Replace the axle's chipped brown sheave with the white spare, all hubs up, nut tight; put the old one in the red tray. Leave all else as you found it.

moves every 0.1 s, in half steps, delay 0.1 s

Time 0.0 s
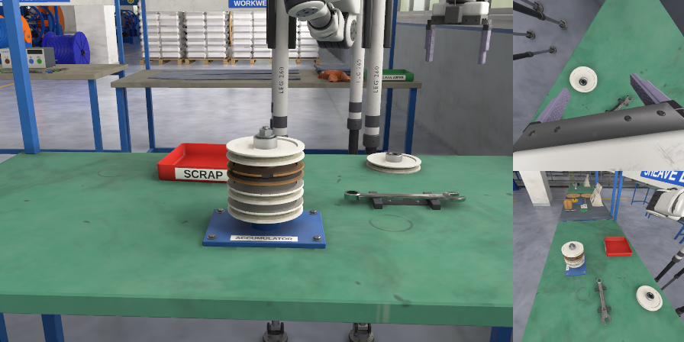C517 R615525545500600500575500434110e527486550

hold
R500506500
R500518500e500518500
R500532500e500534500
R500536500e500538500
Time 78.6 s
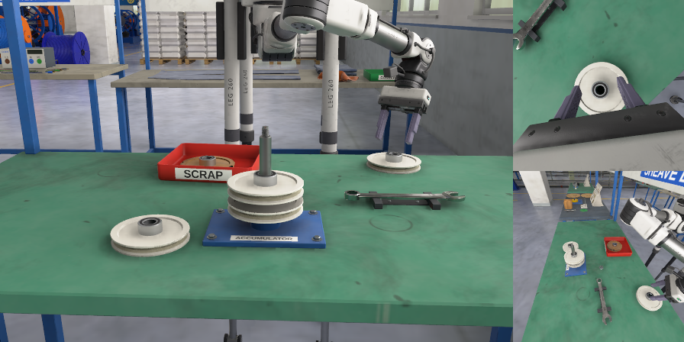C517 R583572543469587460421500562065e527494521

R502538501e513518498
R500528500
R500516500
hold
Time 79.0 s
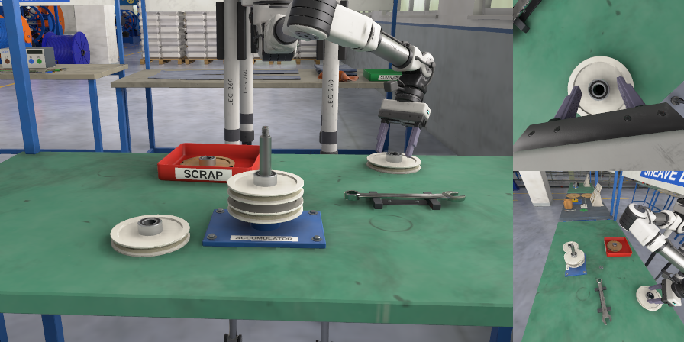C517 R583580542469587461421500561065e530498521

hold
R500500500500500500460
R500500500500500500460
R500500500500500500460
hold
R500500500500500500460
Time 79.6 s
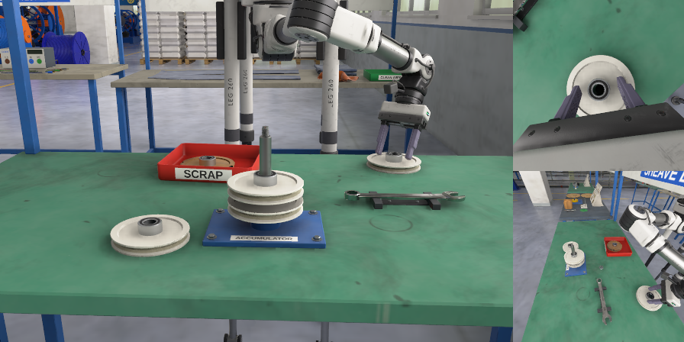C517 R584581542469587461421500561061e530499520

R500500500500500500460
R500500500500500500490
R500500500500500500490
R500500500500500500490
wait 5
R500492500
R499482497
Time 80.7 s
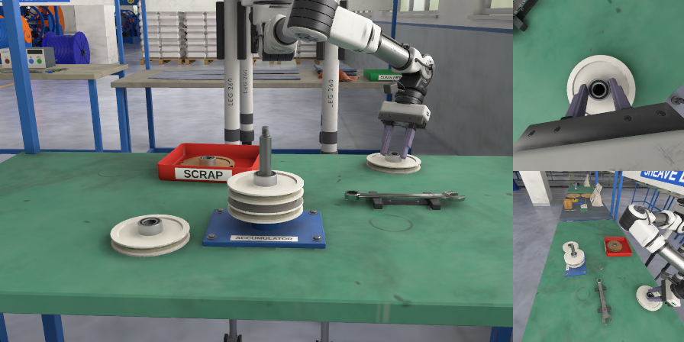C517 R583581542469587461421500561039e530499520

R500466488
R501454475
R502446452
R502442428e459462505
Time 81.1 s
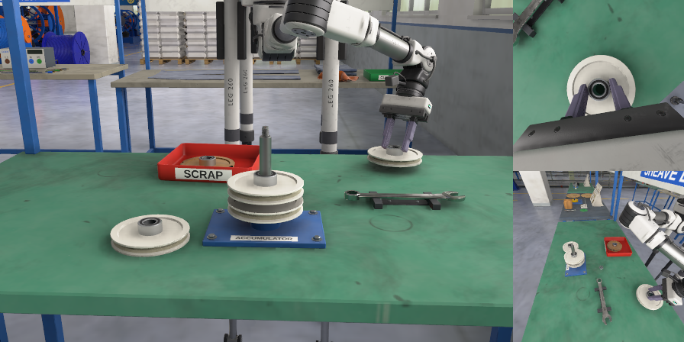C517 R583574540469587461421500561039e527496521

R498446407e454464507
R496452396497500501500e456472506
R493458390e459480505
R488460389e462484505
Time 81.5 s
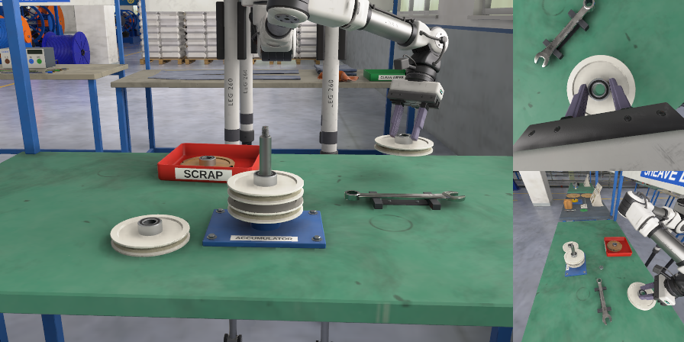C517 R583563522469587461421499561039e517489522

R484460389e462488505
R481460390e469490504
R478462390e474490505
R473462392e478492505
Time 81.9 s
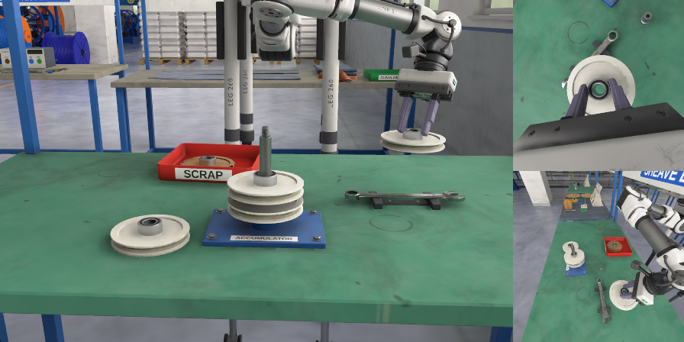C517 R580555498469587461421499561039e510486523

R466462395e479496504
R461460396e482496503
R454462399e483494504
R448462402e483494504
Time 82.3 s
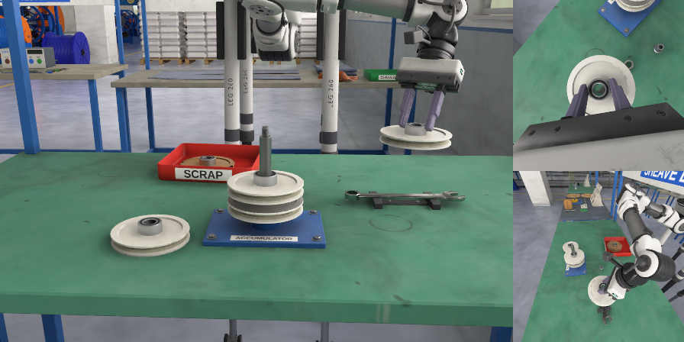C517 R573547476469587461421500561039e505485523

R440462407e479496504
R431464413e476498504
R421468423499502502500e470498507
R413468432
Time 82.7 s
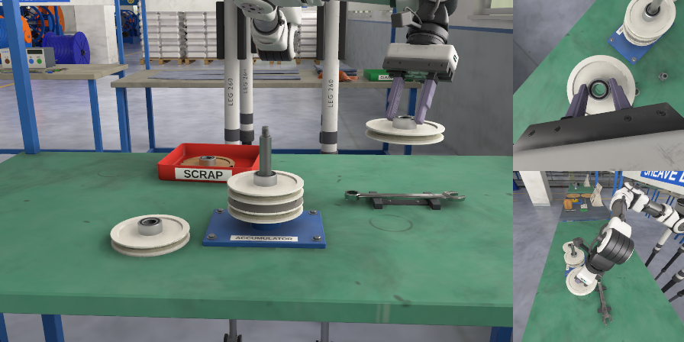C517 R561540456470587461421500561039e500485524

R404468446e448512508
R398472460e437516511
R391478475e428504522
R387482489e425492531
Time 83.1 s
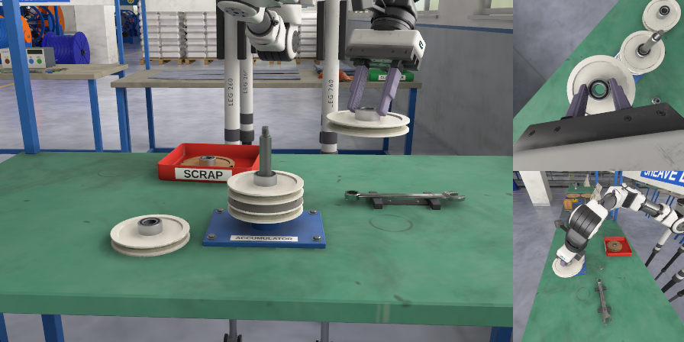C517 R540533444469587461421499561039e491487526

R386486505e420490538
R388492518e416492545
R402500526e419504544
R418504527e429524536
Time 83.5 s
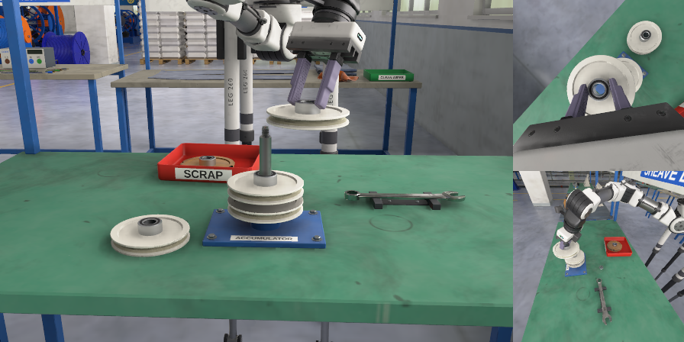C517 R519531443469586460421500561039e474485534

R444506522
R465506516500500500500
R485502509
hold
